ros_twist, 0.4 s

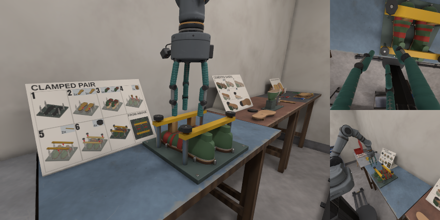R 449 238 197, 3 0 -100, 78 -63 2, 67. Base. Camera 147 557 311, 76 -60 -26, -62 -79 0

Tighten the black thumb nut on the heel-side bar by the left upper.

twist: {linear: {x: 0.003, y: -0.001, z: 0.209}, angular: {x: -0.29, y: -0.80, z: 1.40}}
gripper: {position: 0.080}
cmd_vel: {linear: {x: 0.000, y: 0.000}, angular: {z: 0.000}}
